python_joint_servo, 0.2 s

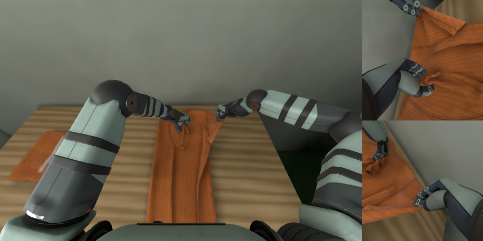R joints 104 45 67 100 49 18 -49, 571 -203 143, -1 -1 -100, 99 17 -1, 0, tips 13 31 105, 18 42 106, 3 43 107, -11 39 103. L joints 113 -12 10 80 -16 -2 -30, 568 -16 73, -2 0 -100, -66 75 1, 35, tips 12 -16 104, 17 -63 105, 3 -63 105, -10 -64 102. Torso joints 762. Base. Head 0 52. Camera 131 -2 688, 61 0 -79, 0 -100 0
right.servo_j([1.814, 0.786, 1.165, 1.743, 0.848, 0.317, -0.849])
right.gripper.move(0.000)
right.move_thumb(0.013, 0.031, 0.105)
right.move_index(0.018, 0.042, 0.106)
right.move_middle(0.003, 0.043, 0.107)
right.move_ring(-0.011, 0.039, 0.103)
left.servo_j([1.966, -0.204, 0.170, 1.391, -0.282, -0.033, -0.529])
left.gripper.move(0.035)
left.move_thumb(0.012, -0.016, 0.104)
left.move_index(0.017, -0.063, 0.105)
left.move_middle(0.003, -0.063, 0.105)
left.move_ring(-0.010, -0.064, 0.102)
torso.move(0.762)
base.move(0.000, 0.000, 0.000)
head.move(-0.001, 0.906)

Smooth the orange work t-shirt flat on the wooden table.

right.move_thumb(0.019, 0.073, 0.079)
right.move_index(0.015, 0.016, 0.091)
right.move_middle(0.005, 0.027, 0.097)
right.move_ring(-0.011, 0.039, 0.102)
left.servo_j([1.906, -0.216, 0.162, 1.299, -0.324, -0.090, -0.584])
left.move_ring(-0.010, -0.063, 0.102)
head.move(0.002, 0.907)
